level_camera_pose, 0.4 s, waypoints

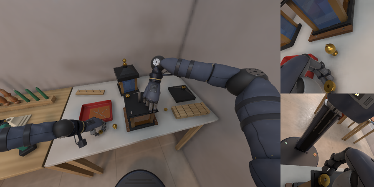R 69 410 311, -1 100 -1, -27 -1 -96, 30, tips 15 24 124, 24 69 125, 6 69 126, -10 40 66, -21 39 59. L -242 574 247, -1 100 0, -63 -1 -77, 19, tips 15 -29 124, 24 -62 126, 6 -63 125, -10 -43 57, -22 -42 52. Base. Head 0 45. Camera 589, 0 70 71, 100 0 0
R517603328499600499473499404030t500500500i500500500m500500500r500500500l500500500 L440644312499600500437499423019t500500500i500500500m500500500r500500500l500500500 B500500500 E500500

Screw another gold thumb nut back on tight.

R517603328500600500535500406007t501508499i500494500m500493499 L439644312499600500437499423004t500496499i499504499m500502499r500501503l501501501
